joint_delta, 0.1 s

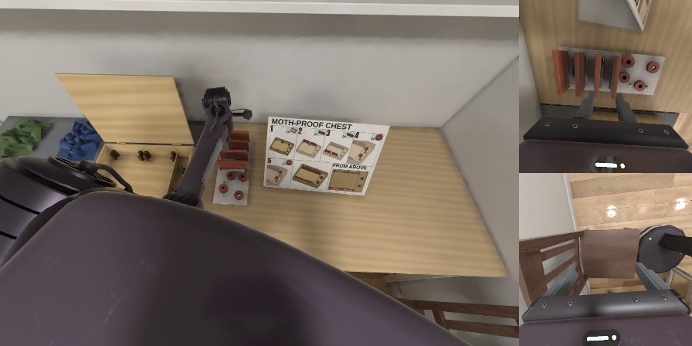R joints -3 2 91 98 18 -101 -134, 30 -610 982, 0 0 -100, -42 91 0, 110. L joints 14 6 13 81 24 -97 78, 501 372 972, 0 0 -100, -91 -42 0, 38. Torso joints 945. Base. Head 27 61. Camera 112 29 1638, 43 22 -87, 46 -89 0

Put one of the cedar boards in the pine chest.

L574507511393485541493495 B500500500
